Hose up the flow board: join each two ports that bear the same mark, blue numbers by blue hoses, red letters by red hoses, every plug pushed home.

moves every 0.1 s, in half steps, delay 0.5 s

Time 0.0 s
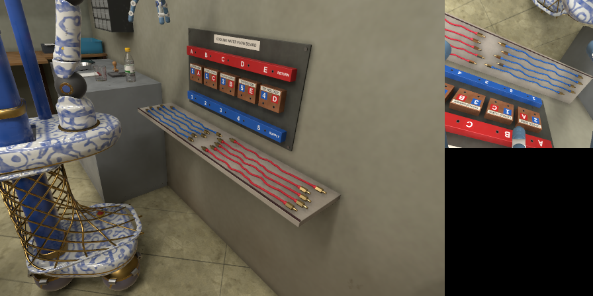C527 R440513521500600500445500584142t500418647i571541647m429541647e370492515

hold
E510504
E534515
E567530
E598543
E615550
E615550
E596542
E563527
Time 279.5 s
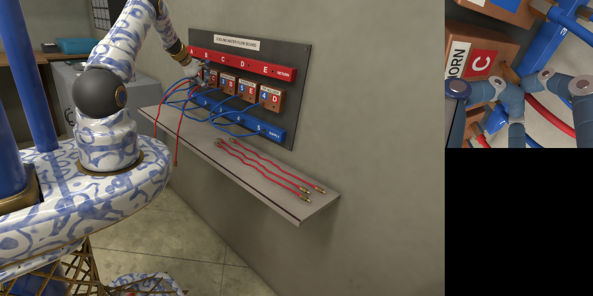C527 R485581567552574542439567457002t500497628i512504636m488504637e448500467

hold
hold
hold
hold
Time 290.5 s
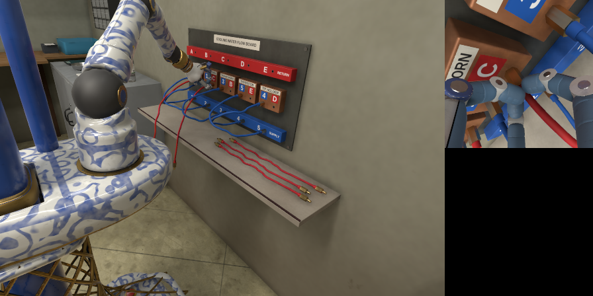C527 R488583569559562552455579458002t500497627i512505636m488502636e442501468

hold
Ri481492485m519493485
R501500498t500501499i491496494m510497494
R499498497t500499500i500501500m500501500
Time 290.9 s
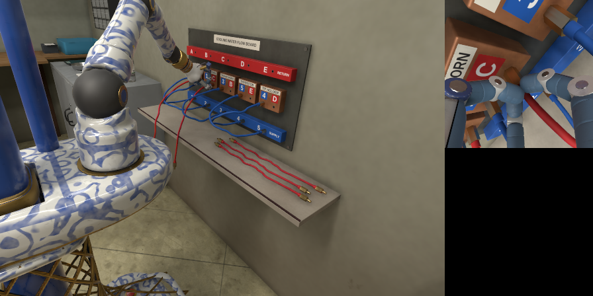C527 R488583569559561552455579458002t500497628i511504637m488501637e442500468

R498496496i501501500m499501500
R493484492t500498500i502501500m498501500
R488470481502504501500t500497501i503502500m498502500
R480460458504512505500t500493502i504503498m496504498
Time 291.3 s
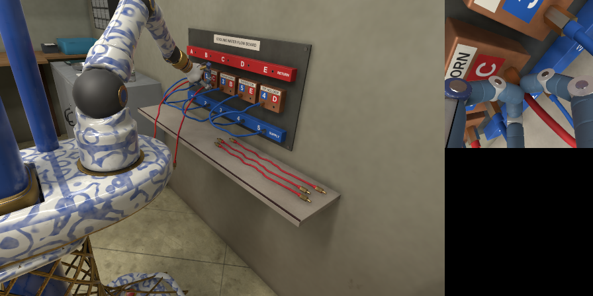C527 R488583569559561552455579458002t500497628i511504637m488501637e442501468

R474454437508520507500t500486503i506506497m494507497
R473452419510526510500t500488503i505505497m496506497
R480456410512528511500i503503498m498505498
R502464404509530512500t500497502i501501499
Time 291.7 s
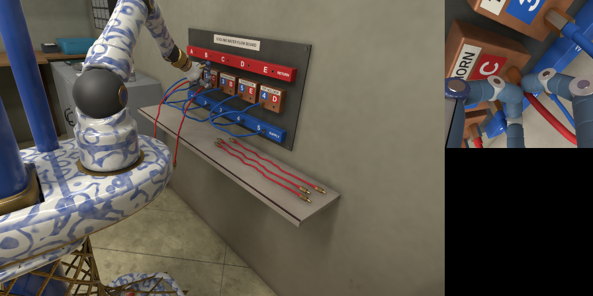C527 R487581567560561552455579458005t500495628i512504637m486502637e441499467

R524474403507528511500m501501499
R543486407505526512500i499500499
R556494412503524511500
R565500415501522510500
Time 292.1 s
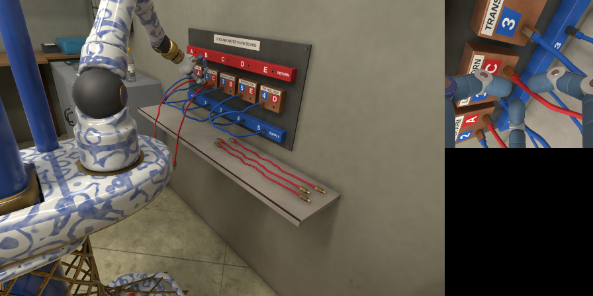C527 R481570550564561546444578474023t500482631i518510634m482509634e436485454

R567500416501520510500
R565500415502520508500
R565500415502522508500
R564500417501522510500
